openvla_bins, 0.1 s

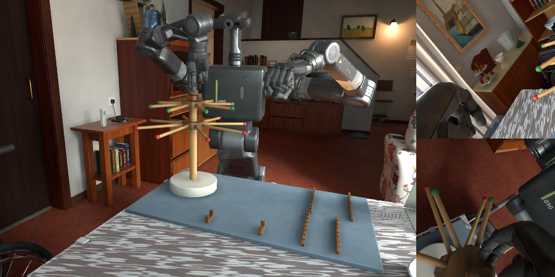R -52 -170 1048, 1 100 -1, -10 1 100, 36, tips 15 21 124, 24 72 125, 6 72 126, -10 40 66, -22 40 59. L 194 -123 879, -38 92 2, 79 31 53, 7, tips 17 -31 106, 18 -63 108, 7 -43 74, -10 -40 66, -21 -39 60. Base. Camera 476, 1 -97 -24

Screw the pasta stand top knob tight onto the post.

128 128 128 128 130 129 78 128 127 128 128 126 128 128 127 128 128 128 128 128 128 128 128 128 128 128 128 128 18 128 128 128 128 128 128 128 128 128 128 128 128 128 128 128 128 128 128
